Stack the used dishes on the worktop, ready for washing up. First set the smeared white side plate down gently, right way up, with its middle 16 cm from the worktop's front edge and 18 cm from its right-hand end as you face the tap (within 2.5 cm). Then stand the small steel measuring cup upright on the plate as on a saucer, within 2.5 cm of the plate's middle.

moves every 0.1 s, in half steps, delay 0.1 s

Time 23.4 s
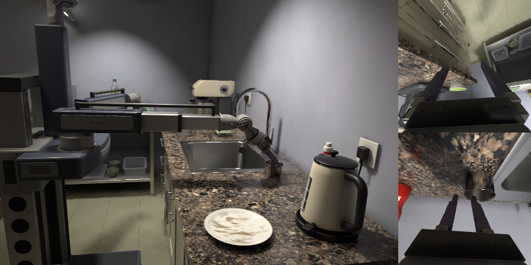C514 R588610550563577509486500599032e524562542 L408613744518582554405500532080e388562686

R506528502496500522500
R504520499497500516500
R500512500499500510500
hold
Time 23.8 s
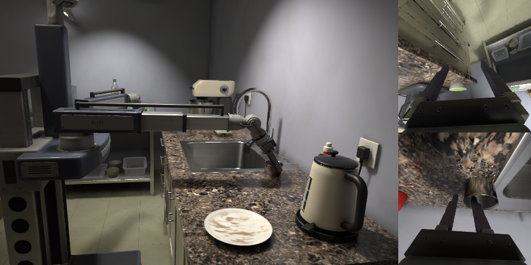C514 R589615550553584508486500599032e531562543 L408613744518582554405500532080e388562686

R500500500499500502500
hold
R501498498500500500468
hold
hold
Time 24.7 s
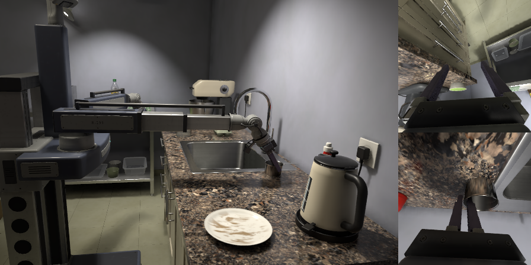C514 R589615550552585508486500599007e531562543 L408613744518582554405500532080e388562686

hold
R501498498498500499500
R501494498499500496500
R501484498500500487500
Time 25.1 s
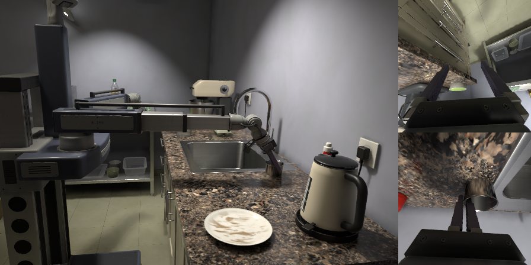C514 R589615550553584508486499599006e531562543 L408613744518582554405500532080e388562686

R501472498502500480500
R498464499502500473500
R496460499504500472500
R494462498503500476500
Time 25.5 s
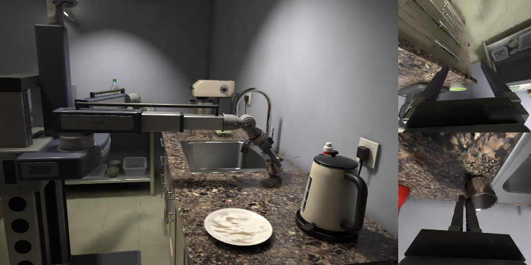C514 R589608550567574510486500599005e522562542 L408613744518582554405500532080e388562686

R496472499503500484500
R498482499503500490500
hold
hold
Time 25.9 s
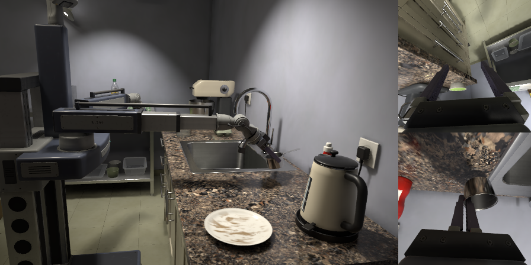C514 R588604550573568511486500599005e518562541 L408613744518582554405500532080e388562686

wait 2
R495498490
R488498478500504500500
R477498458500508500500
R469498443502510501500
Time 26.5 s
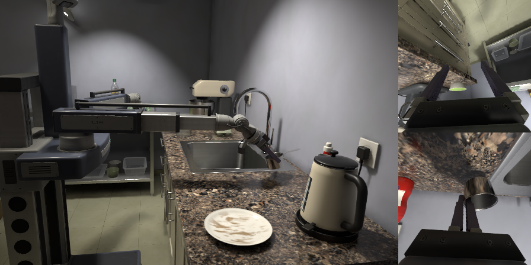C514 R587604547573568509488500599005e515562538 L408613744518582554405500532080e388562686

R459498425502512501500
R453498413502514501500
R450498408502516501500
R451498411502516501500
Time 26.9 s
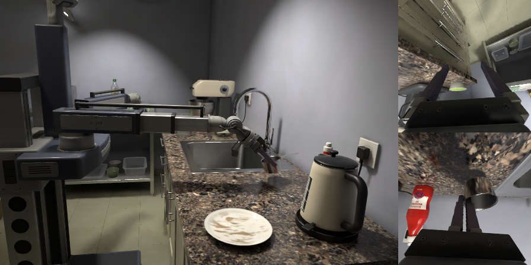C514 R578604531574568504497498600005e505562527 L408613744518582554405500532080e388562686

R451498412502514501500
R449498410502514501500
R449498410502516501500
R449498410502516501500
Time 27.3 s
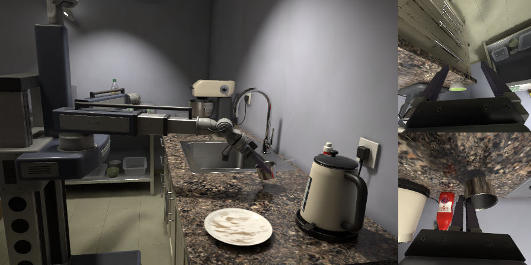C514 R567604512574568497507497600005e495562515 L408613744518582554405500532080e388562686

R449498412502516501500
R447498411502516501500
R447498411502516501500
R447498411502514501500
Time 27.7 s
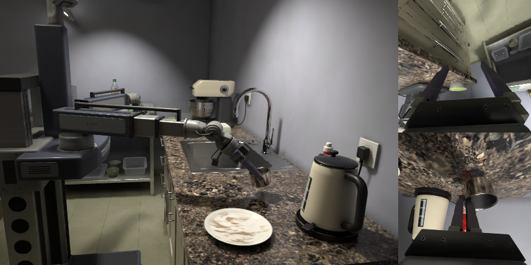C514 R558604495573567490517495598005e487562506 L408613744518582554405500532080e388562686

R449498412502514501500
R448498414502516501500
R446498413502516501500
R446498413502516501500
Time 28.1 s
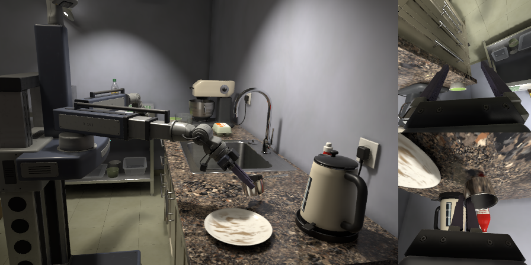C514 R545604474572568483529493595005e475562492 L408613744518582554405500532080e388562686

R446498413502514501500
R446498413502514501500
R444498413502516499500
R446498415502516501500
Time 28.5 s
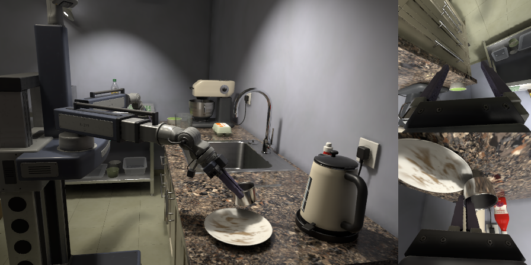C514 R533604456570568476539492592005e466562481 L408613744518582554405500532080e388562686

R452502423501514502500
R458506429503512505500
R474514446505510510500
R488520463507506512500
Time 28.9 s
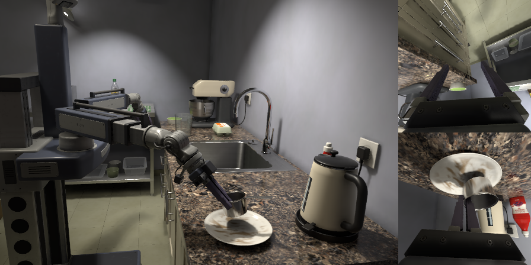C514 R524605441567569472547491588005e462562473 L408613744518582554405500532080e388562686

R496514480503504509500
hold
hold
hold
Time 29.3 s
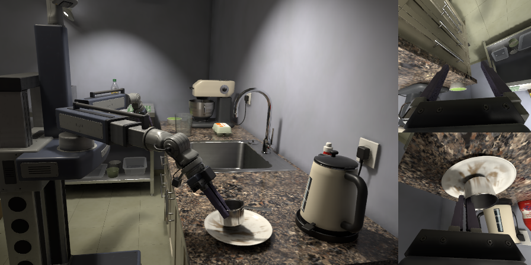C514 R522608436562573471550491586005e464562469 L408613744518582554405500532080e388562686

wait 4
R501500502
hold
hold
hold
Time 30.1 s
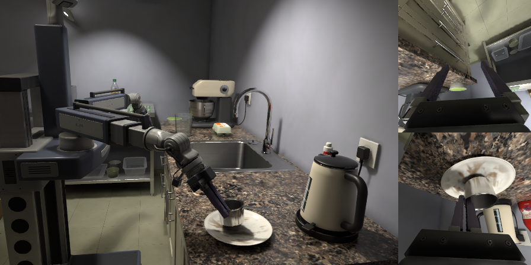C514 R523608437561574471550491586005e464562469 L408613744518582554405500532080e388562686

R502502501501500502500
R502508499503500505500
R504512499506498508500
R504516499507500511500
R504516499507500512500
